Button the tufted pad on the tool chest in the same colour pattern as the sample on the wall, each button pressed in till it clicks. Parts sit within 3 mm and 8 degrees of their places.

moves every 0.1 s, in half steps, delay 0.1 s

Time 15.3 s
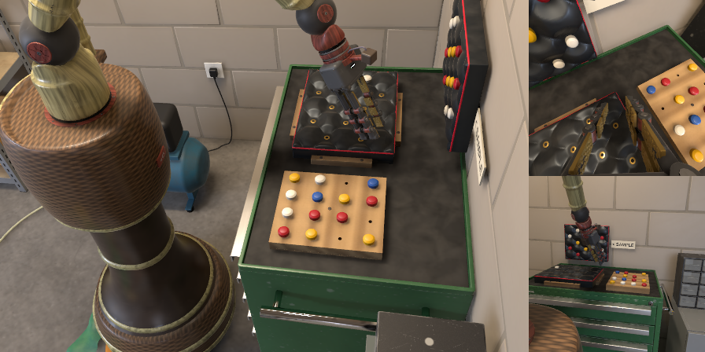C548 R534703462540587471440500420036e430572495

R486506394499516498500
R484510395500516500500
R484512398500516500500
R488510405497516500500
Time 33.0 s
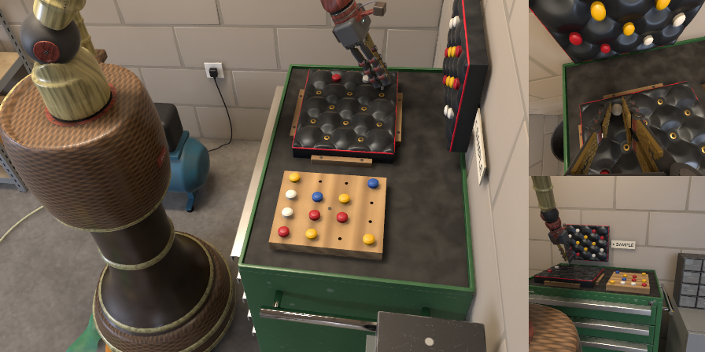C548 R547704510547587482464500407022e435576513

R497506497
R496512495
R495514494
R495510497
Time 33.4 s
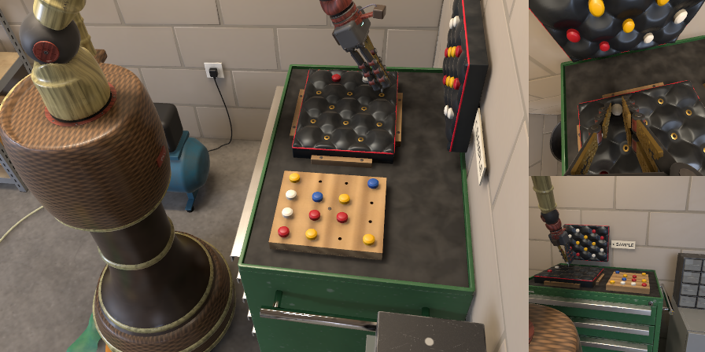C548 R547706510547587482464500407022e436577513

R496510498
R496510498
R496506498
hold
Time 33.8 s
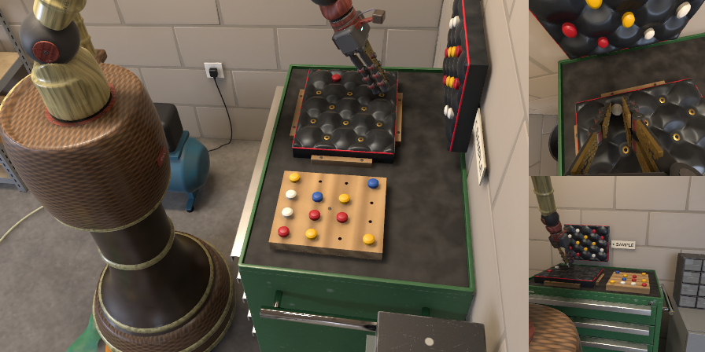C548 R546709510547587482464500407022e437578514

R499496498500498500500
hold
hold
R496506498
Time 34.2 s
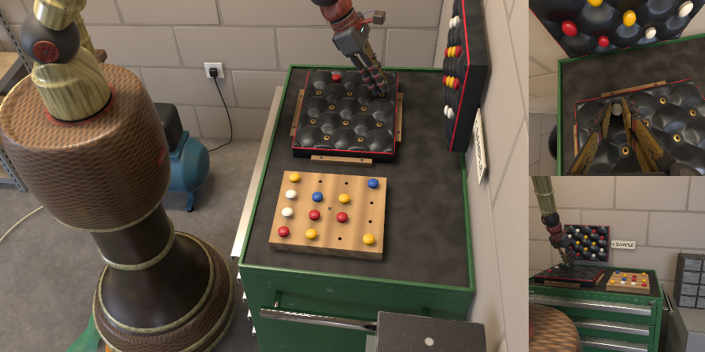C548 R546709509547587483465500406022e437579513

R496516498502500499510
R496514498500500500508
hold
hold
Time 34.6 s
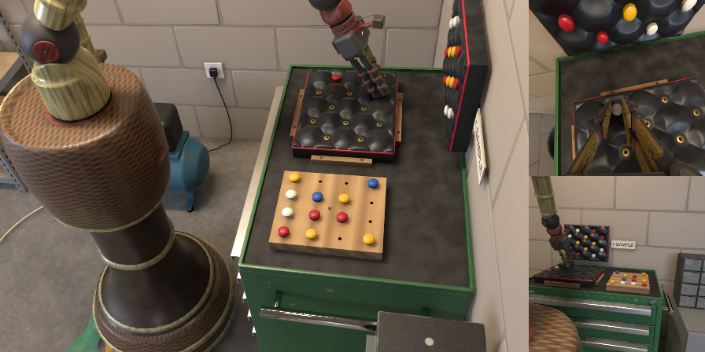C548 R546712510547587483465500406023e438580513

hold
hold
R497494500
R499478498
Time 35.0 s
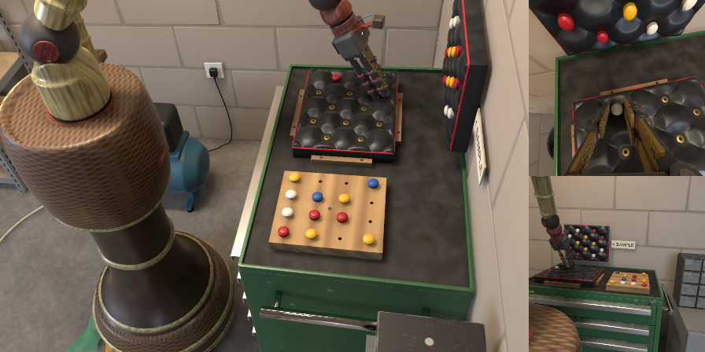C548 R546712510546587482465500406030e438580514

R504466499502500499484
R513470500
R517486499
R514496498
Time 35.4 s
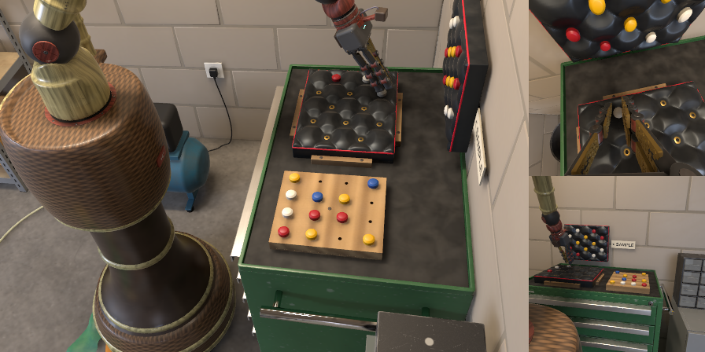C548 R548707510547587483465501406016e437578513

hold
hold
R496494498499500498486
R496494498
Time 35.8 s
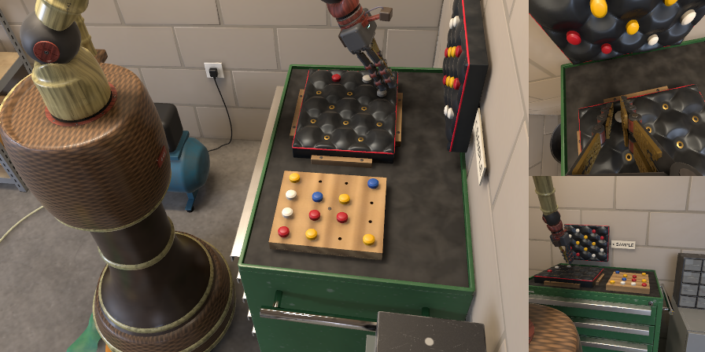C548 R550707510547587483465500406014e438579513

hold
hold
hold
hold
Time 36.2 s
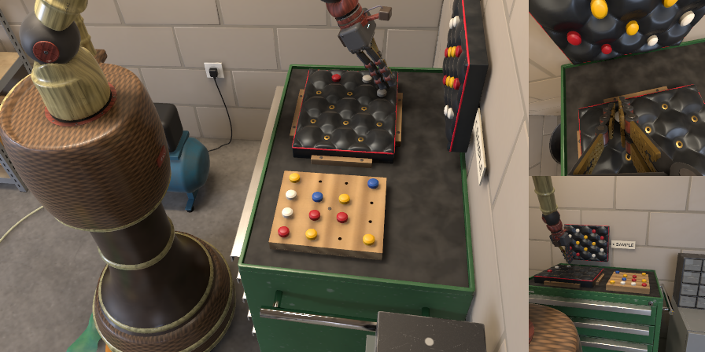C548 R550707510547586482465500406003e438579513

R496498498
R496506498
R496514498
R499522498
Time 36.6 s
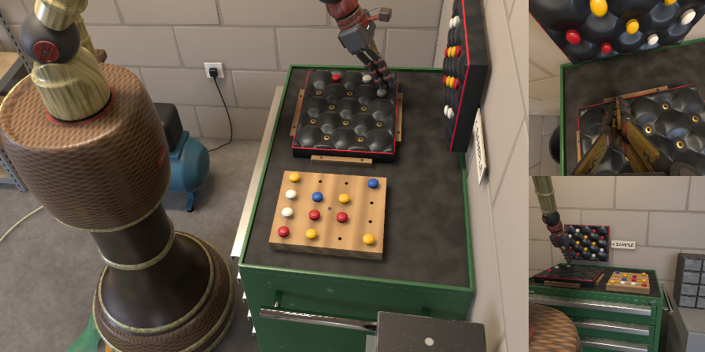C548 R550709510547586482465500406000e438579513

R499524498
R499534498
R502542499
R502544499
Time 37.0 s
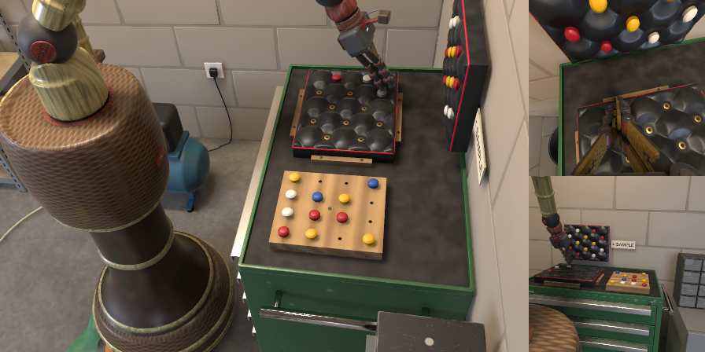C548 R550710510548586482465500406000e440581514

hold
hold
R499510498
R493482495503502500536
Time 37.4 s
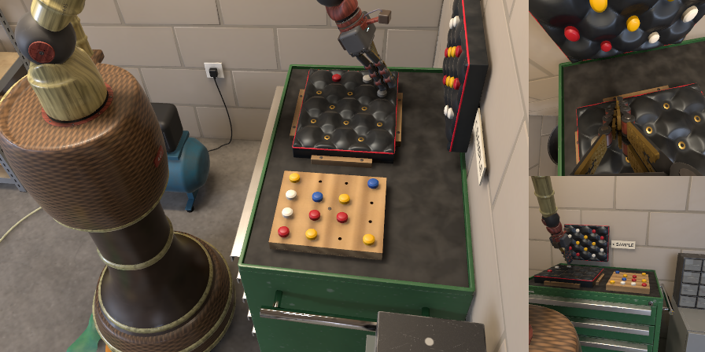C548 R550710510547586482465499406000e441582514

R478470477502504499500
R457462455500508497500
R430466433502512499500
R422472424502516499500
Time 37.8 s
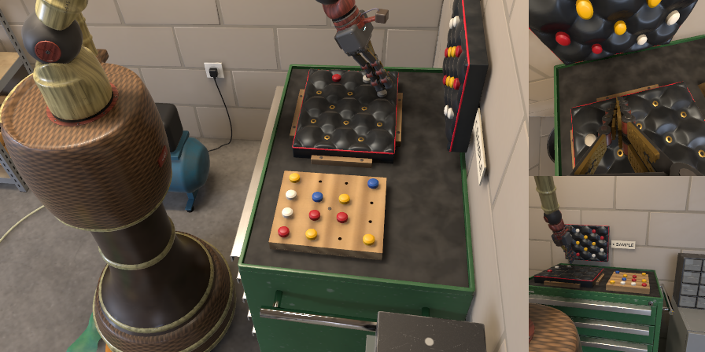C548 R545706504546587480461499408001e436577512

R424484420500518500500
R431494422500516500500
R431500422500516503500
R427500420500516503500
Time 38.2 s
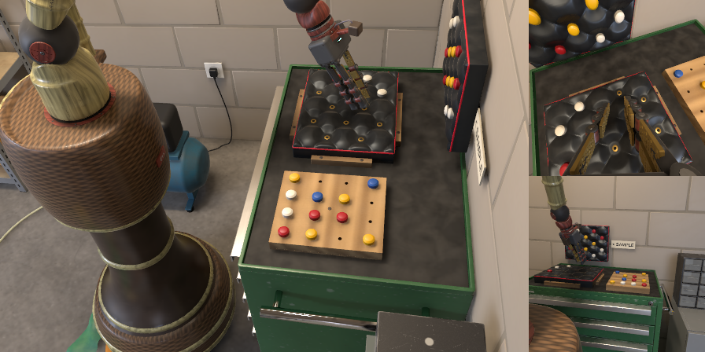C548 R529703488544587476451501413034e426569505

R426496419498518501500
R424496420500518500500
R425498422500516500500
R427502420500516503500
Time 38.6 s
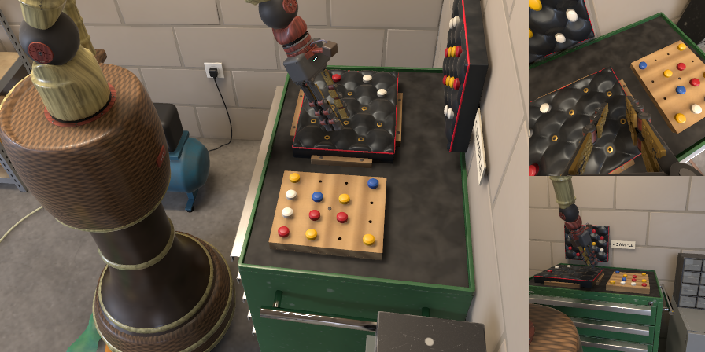C548 R514703472541587472441501419036e418565499

R427508420500518503500
R428512422498518501500
R431514425498516501500
R435512430498516501500
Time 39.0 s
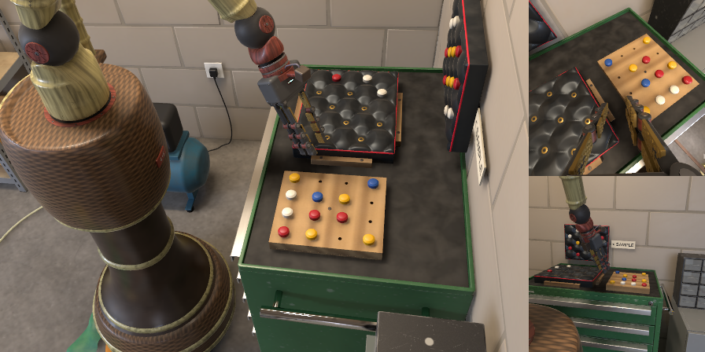C548 R499705456536587467432501427036e411563493

R446510443500514500500
R461506460500510500500
R479502478498506501500
hold
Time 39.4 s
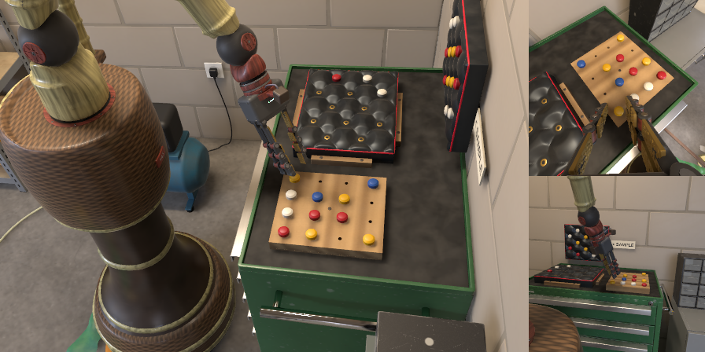C548 R489708446533587465426501433036e406564489

hold
hold
R497512503
R495524504
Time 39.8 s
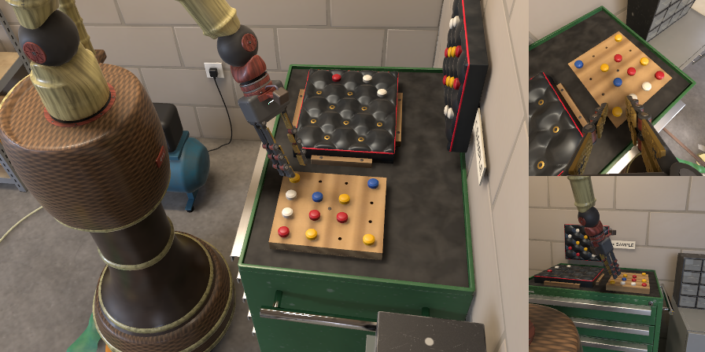C548 R489708445532587464426500433036e407564489

R495530504
R498524501
R497518500
R497510500
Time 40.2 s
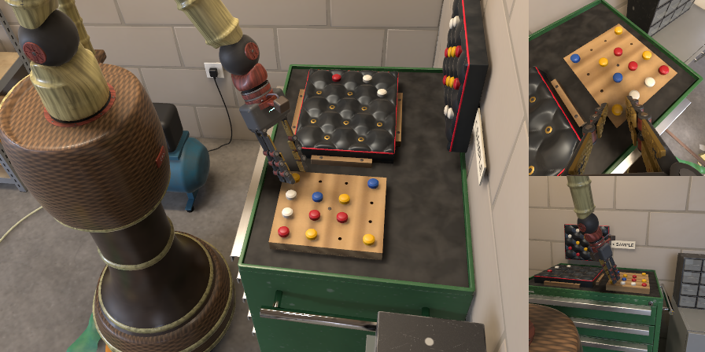C548 R489714446532587464426500433036e409568489

hold
hold
R497502500
R497502500500500500464
hold
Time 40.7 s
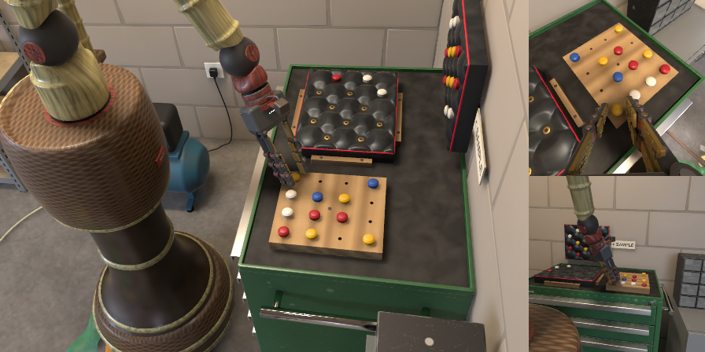C548 R489715446532587463426500433036e409570489

hold
hold
hold
hold
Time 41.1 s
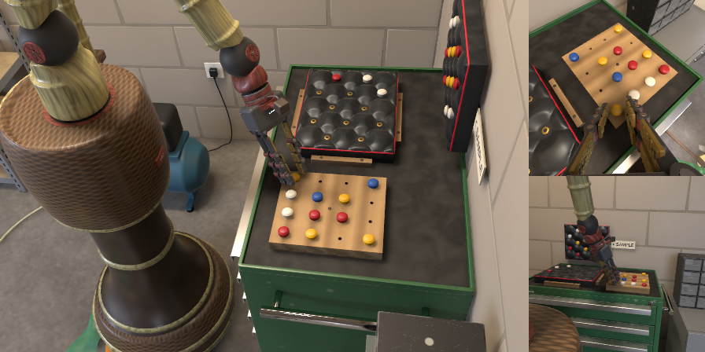C548 R489715446532587463426499433030e409570489

hold
hold
R498500501
hold
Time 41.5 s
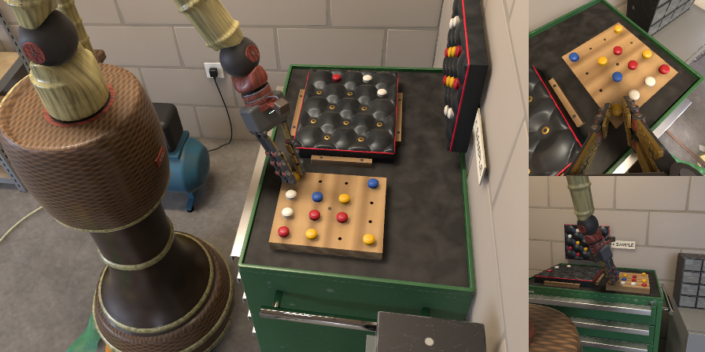C548 R489715446532587463426499433022e409570489

R498494501
R498482501
R497464500
R497450500
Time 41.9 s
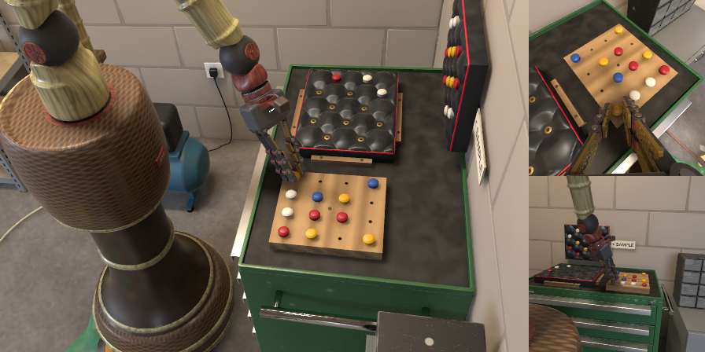C548 R489712446532587464426500433022e408567489

R503450510500498500500
R515456530500494500500
R530466556500488500500
R541476578500484500500
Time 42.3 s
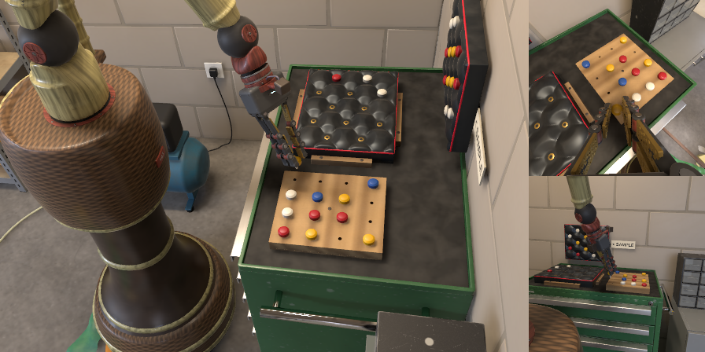C548 R491704450534587464428500431022e406562491

R548486590500482500500
R551492593502482499500
R548496593503480500500
R548496593502480499500
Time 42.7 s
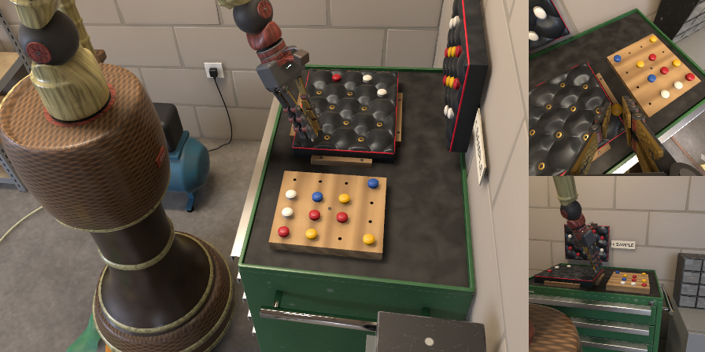C548 R502702469537587468437499423022e409561497

R547498592502482499500
R548498590502482499500
R549498592503480500500
R549500592502480499500
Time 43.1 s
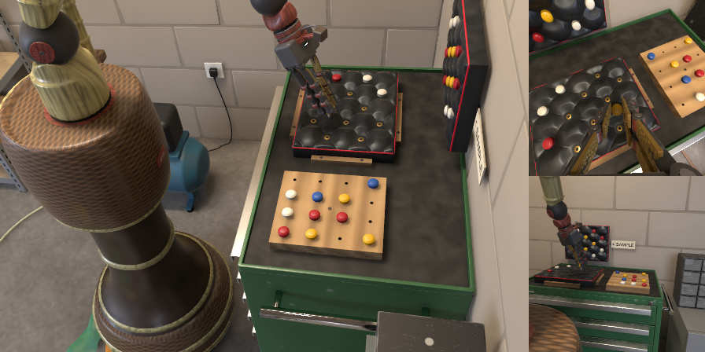C548 R514702491541587475449499414022e416563506

R547502589502482499500
R543506584502482499500
R538508573502482499500
R528510555502486499500
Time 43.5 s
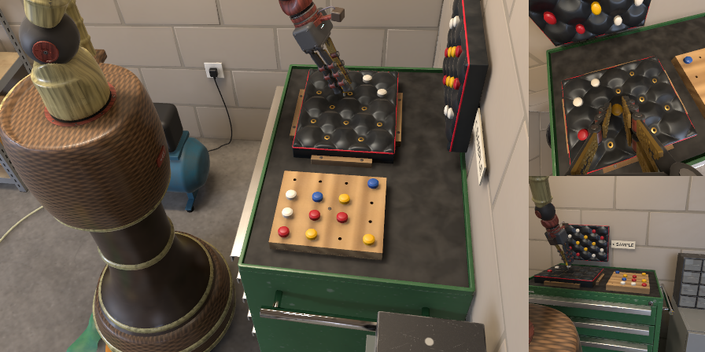C548 R523703507544587480459499409022e421566512

R516504534502490499500
hold
R497498500
hold
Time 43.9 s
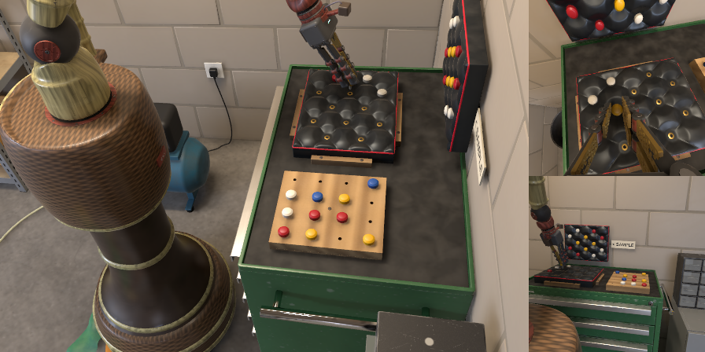C548 R527704513546587483465500406022e424568515

hold
hold
R497504500
R496512501
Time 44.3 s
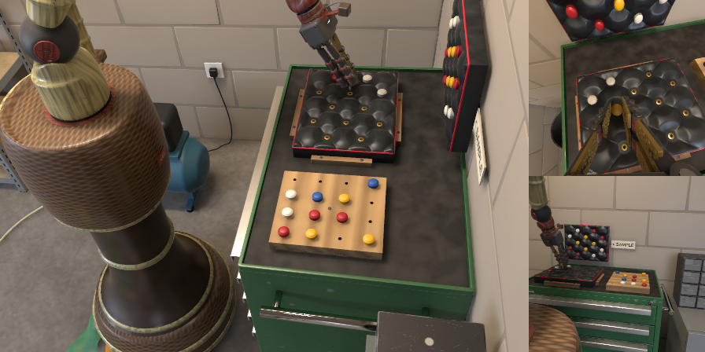C548 R527705513546587483465500406022e424568515

R496514501
R497508500
R499508498
R497510497
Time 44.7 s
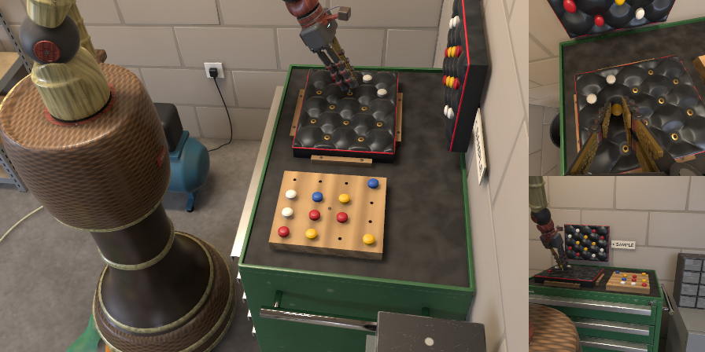C548 R527708514546587483465500406022e425570515

R496508498
hold
R497496500
hold
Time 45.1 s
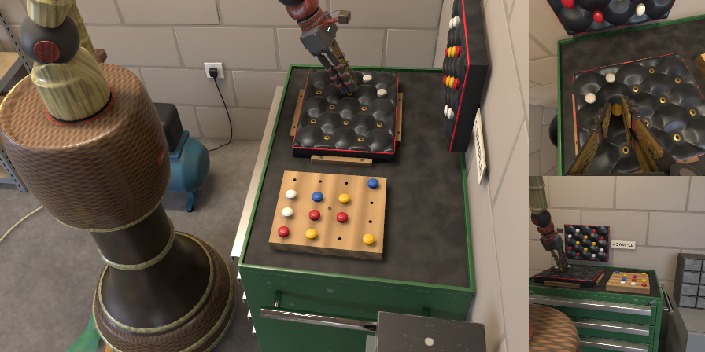C548 R527710514545587483465500406022e426571515

R496498498
R496508498
R497516497500500500510
R499512498500500500508
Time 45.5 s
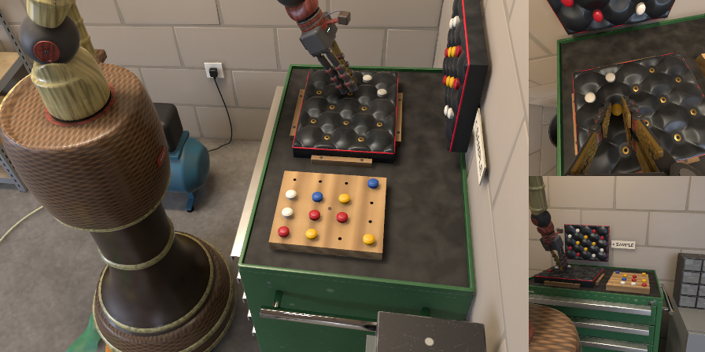C548 R527711514545587483465500406022e426571515

hold
hold
R496494498
R499480498
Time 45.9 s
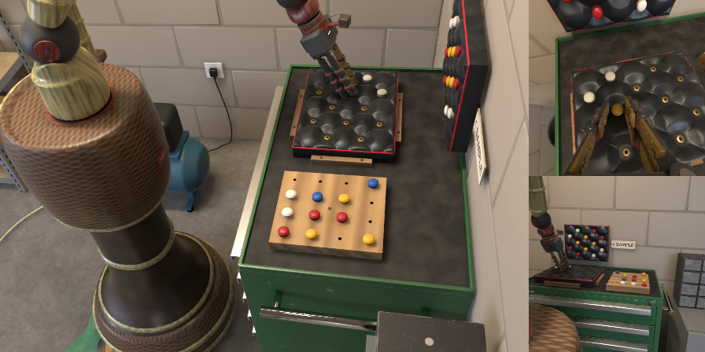C548 R527712514545587483465500406030e427573515

R503466497502500499484
R513470500
R518486500
R513498500
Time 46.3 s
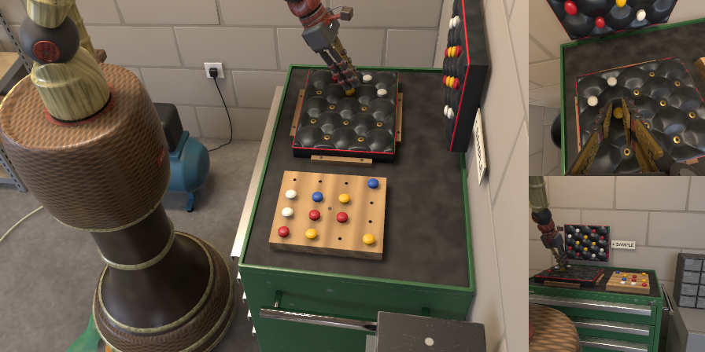C548 R529707514546587483465500406016e426570515

R504498499
R497496497500500500500
R495494497500500500486
hold
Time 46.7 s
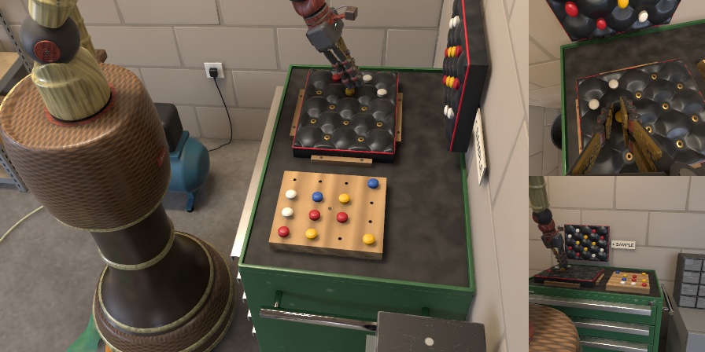C548 R531707514545587483465500406014e428571515

hold
hold
hold
hold
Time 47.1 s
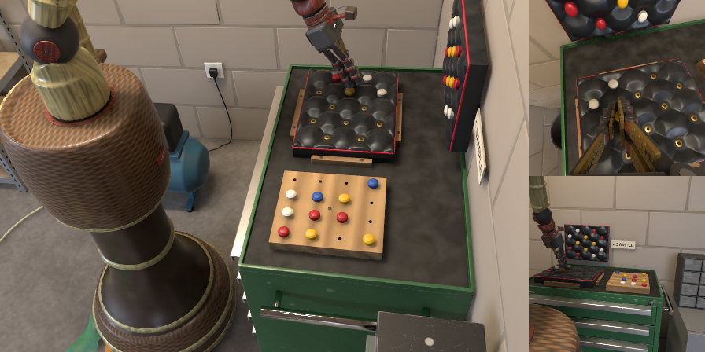C548 R531707514545587483465500406000e428571515

R497498500
R497506500
R499514498
R497522497
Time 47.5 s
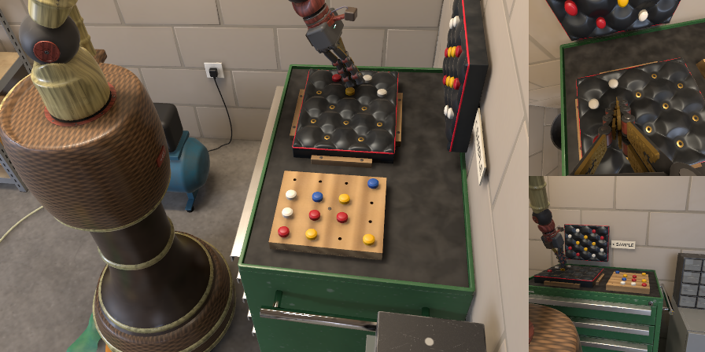C548 R531709514545587483465500406000e428572515

R499524498
R497530497
R500536497
R500538497
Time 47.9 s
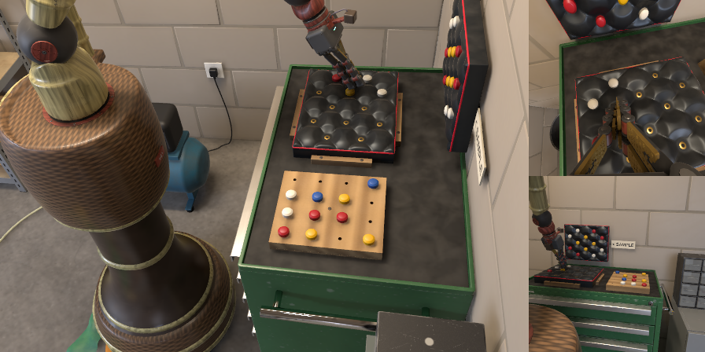C548 R531710514546587483465500406000e430573515

hold
hold
R497508497
R494482492501502502536
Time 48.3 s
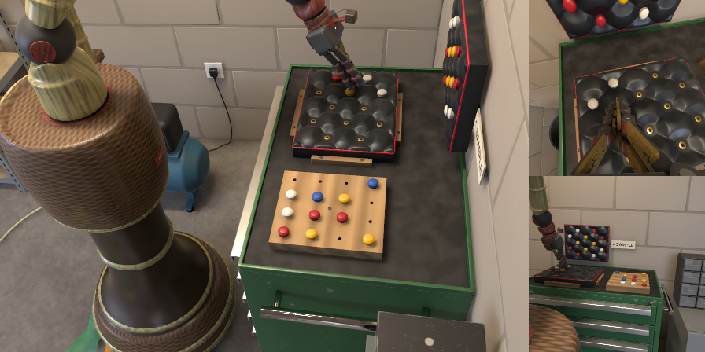C548 R531710514546587483465500406000e430574516

R487470469502506499500
R478462443502510496500
R464466418500514497500
R462474403499516498500
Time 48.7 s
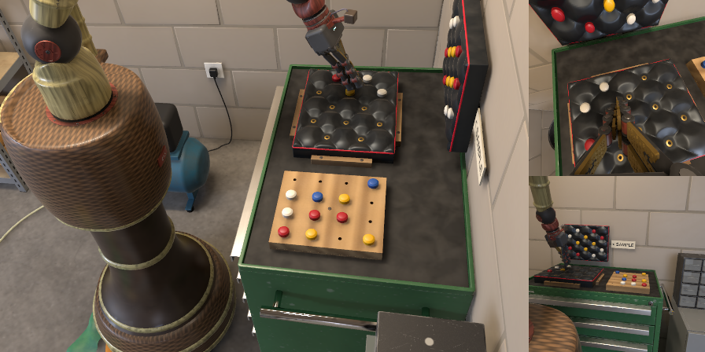C548 R529705506544588481460500408000e426570513

R466486398500518500500
R468494398500518500500
R468496398500518500500
R466498398498518501500
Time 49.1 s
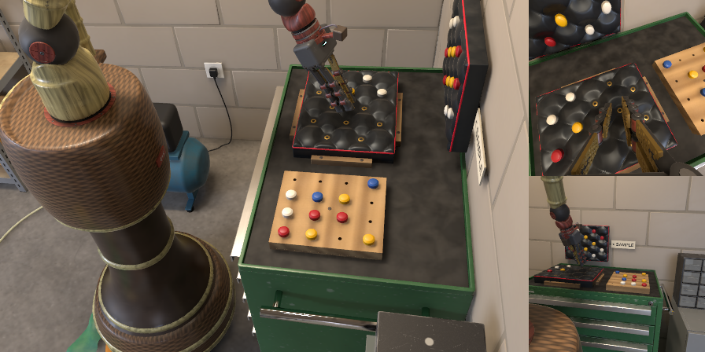C548 R520703483542587475448501415030e421566502

R464496396498518501500
R464496396499518498500
R464496396499520498500
R466498398498520501500
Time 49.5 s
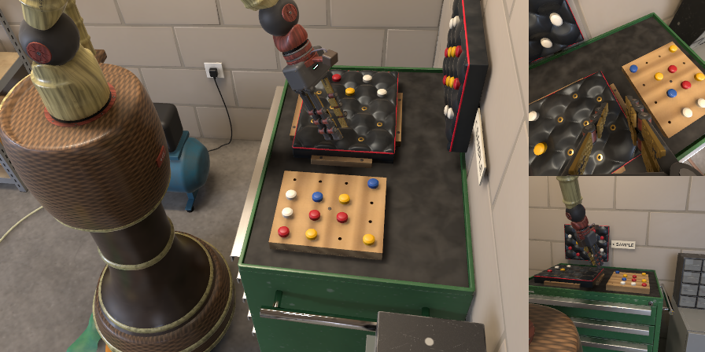C548 R514703464539587471439501421036e419565496

R467500399498518501500
R467504399498518501500
R466506398499518498500
R466510398499518498500
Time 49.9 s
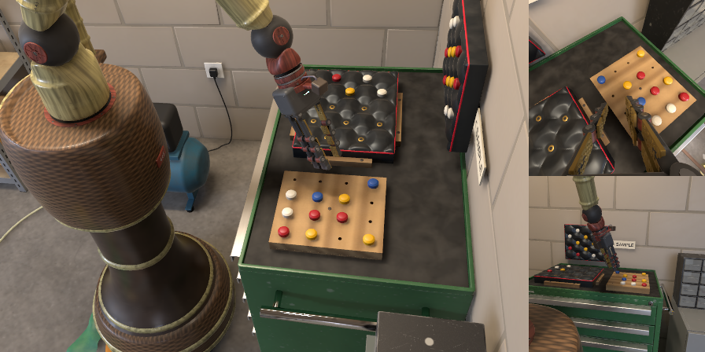C548 R507704443534588466429500430036e417565488

R465512404500518500500
R469512411498518501500
R476510429498516501500
R481506450497512500500
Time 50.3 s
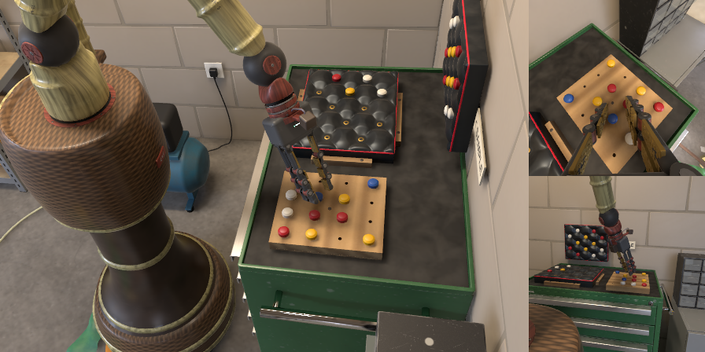C548 R500708422529588462420500440036e418568477

R489500475
hold
hold
hold
